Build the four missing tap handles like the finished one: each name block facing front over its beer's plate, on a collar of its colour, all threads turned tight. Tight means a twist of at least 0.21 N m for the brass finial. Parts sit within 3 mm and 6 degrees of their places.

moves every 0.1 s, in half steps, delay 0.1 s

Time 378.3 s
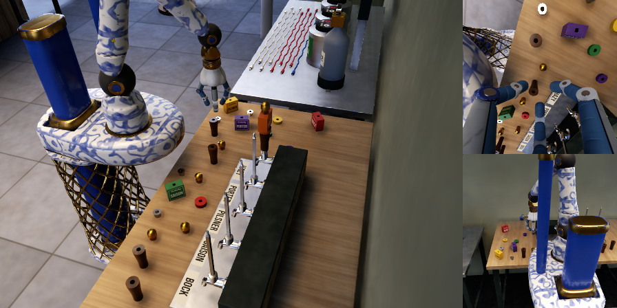C540 R478685533499600499590500456042t500470646i524514646m476514646e425564517

R496542580503536499500m499500500
R497540581503538499500
R497540581502538501500
R496542580500538500500
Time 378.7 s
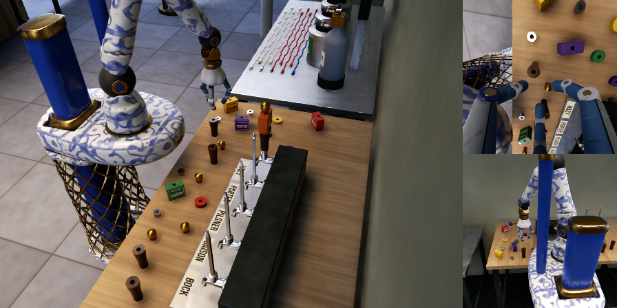C540 R477695550500600500574500433044t500470647i526515646m474515646e434567525

R497544578501536498500
R495550577503536499500
R496556569503534499500
R499554550503524499500
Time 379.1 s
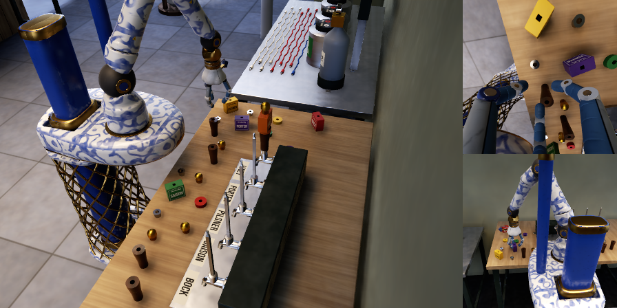C540 R476705568500600499552500415044t500470647i526515646m474515646e442574539

R499544526502512501500
R501524507
R502508501501500498500
R498500499
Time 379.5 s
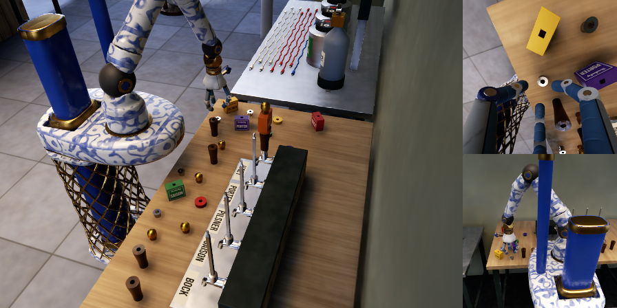C540 R476714575499600500542500409044t500470647i526515646m474515646e447581548

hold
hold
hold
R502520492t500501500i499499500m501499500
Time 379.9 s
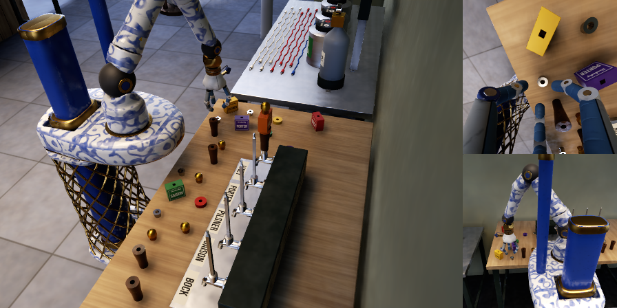C540 R476714575500600500542500409044t500470647i526515646m474515646e446581548

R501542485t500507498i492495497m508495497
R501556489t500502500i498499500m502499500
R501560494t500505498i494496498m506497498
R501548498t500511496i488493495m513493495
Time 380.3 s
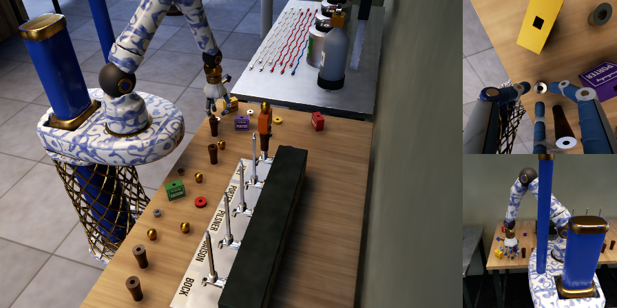C540 R476726573500600500542500409036t500474646i522513646m478513645e453588552

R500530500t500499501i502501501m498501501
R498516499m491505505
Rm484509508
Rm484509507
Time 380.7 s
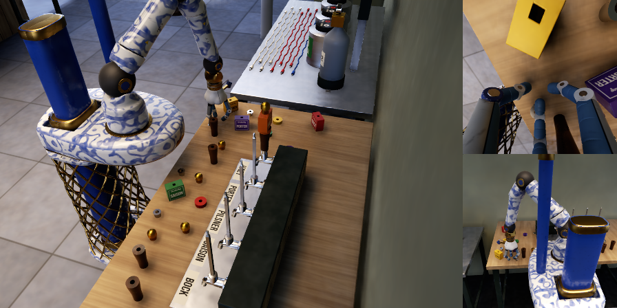C540 R476730573500600500542500409031t500474646i521512646m482510644e454590554

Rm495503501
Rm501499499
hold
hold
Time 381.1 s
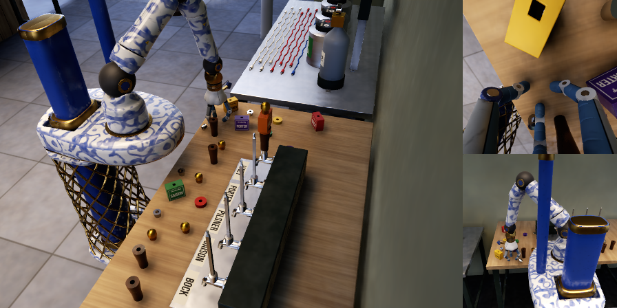C540 R476730573500600500542500409040t500473647i524514646m474515647e455591554

hold
hold
R499476497t500497500i503502501m498501500
R494454493500496500500i503502501
R478450476500482500500i502501500
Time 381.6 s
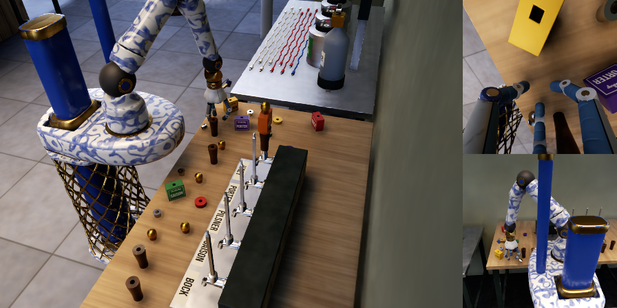C540 R476726572500600500542500409042t500471647i525514647m475514647e453589553

R463458461500470500500
R454468452500466500500
R453476449499466502500
R462484458499472502500
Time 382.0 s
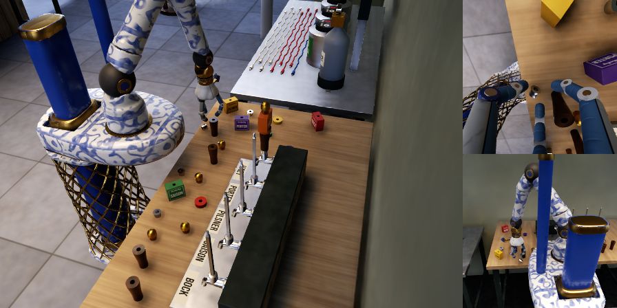C540 R466717562500600501564500423044t500470647i526515647m473515647e446578543

R473490472500480500500
R486494487
R495498496497498501500
hold
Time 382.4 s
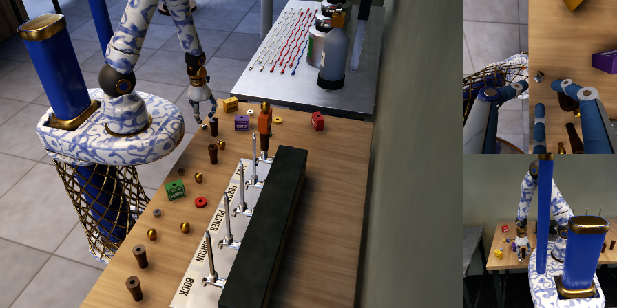C540 R462716558500600501570500429044t500470647i526515647m473515647e444576540

hold
hold
hold
R500478500
R504458502502502501500
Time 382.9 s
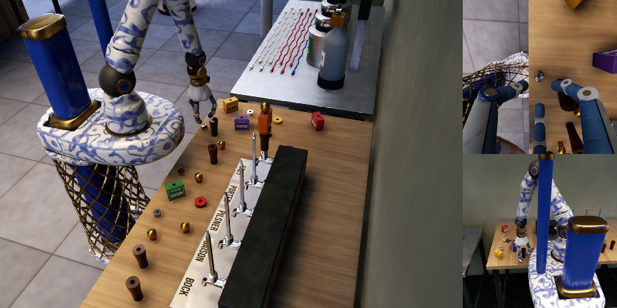C540 R462715558500600500571500429044t500470647i526515647m473515647e444576541

R519448511502510501500
R537450520500520500500
R549474527500528500500
R558498532500534500500
